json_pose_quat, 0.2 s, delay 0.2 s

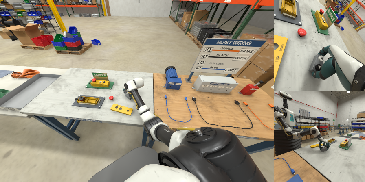R 587 -259 30, 0 0 -100, 97 25 0, 62, tips 15 7 125, 23 83 125, 6 84 125, -10 40 61, -21 40 55. Base. Head -30 45. Camera 65 -44 648, 61 -35 -71, -50 -87 0
{"arm": {"position": [0.587, -0.259, 0.030], "rotation": [0.001, -0.613, -0.790, 0.001], "gripper": 0.062, "thumb": [0.015, 0.007, 0.125], "index": [0.023, 0.083, 0.125], "middle": [0.006, 0.084, 0.125], "ring": [-0.010, 0.040, 0.061], "little": [-0.021, 0.040, 0.055]}, "base": [0.000, 0.000, 0.000], "head": [-0.524, 0.786]}

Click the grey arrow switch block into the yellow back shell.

{"arm": {"position": [0.587, -0.259, 0.041], "gripper": 0.047, "thumb": [0.018, 0.051, 0.114], "index": [0.022, 0.060, 0.121], "middle": [0.005, 0.062, 0.120], "ring": [-0.010, 0.041, 0.057], "little": [-0.021, 0.040, 0.052]}, "base": [0.000, 0.000, -0.001], "head": [-0.521, 0.786]}
